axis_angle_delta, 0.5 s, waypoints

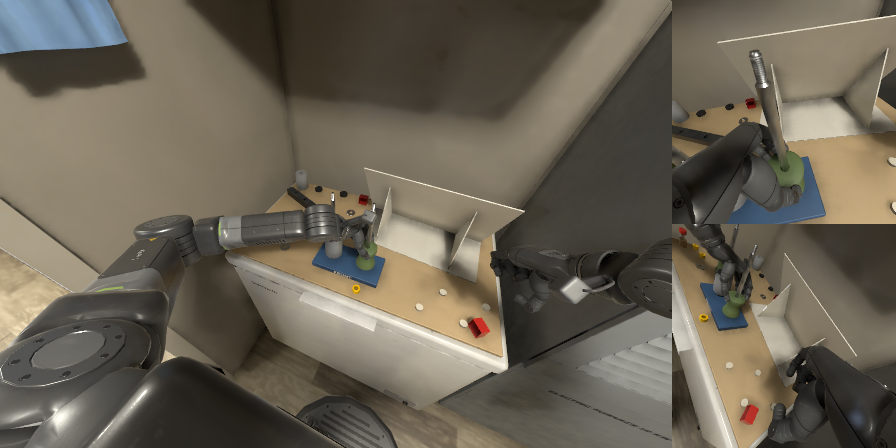R 418 -188 1073, 0 0 -100, 84 55 0, 26, tips 16 18 107, 17 75 108, 6 43 74, -10 40 66, -21 39 60. L 494 116 975, 7 -47 -88, -99 -17 2, 51, tips 16 -14 124, 21 -79 125, 4 -81 125, -12 -76 122, -28 -77 109. Base. Head 23 44. Camera 68 32 1480, 66 29 -70, 40 -92 0

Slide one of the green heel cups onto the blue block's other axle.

right gripper: 2.6; thumb: 0.0 0.0 0.0; index: 0.0 0.0 0.0; middle: 0.0 0.0 -0.1; ring: 0.0 0.0 0.0; little: 0.0 0.0 0.0
left position: 0.0 0.0 0.0; rotation: -0.23 0.97 0.11 0.4; gripper: 7.0; thumb: 0.0 1.0 0.0; index: 0.0 -1.0 0.0; middle: 0.0 -1.0 0.0; ring: 0.0 -1.4 0.0; little: 0.0 -1.4 0.0
base: 0.0 -0.1 0.0
